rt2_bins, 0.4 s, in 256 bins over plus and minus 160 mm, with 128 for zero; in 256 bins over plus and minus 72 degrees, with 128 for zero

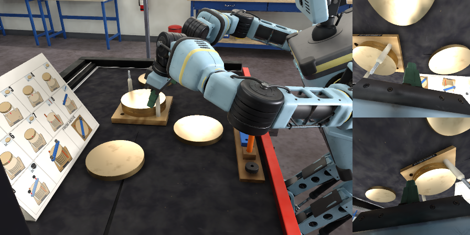R 608 12 117, 37 -7 -93, 15 99 -2, 0. L 639 220 120, 36 -6 -93, 14 99 -1, 0. Base. Camera 393 983 528, 18 -85 -50, -98 -21 -1

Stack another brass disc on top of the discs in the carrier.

0 70 154 109 128 128 131 255 66 155 110 128 128 131 255 128 128 128
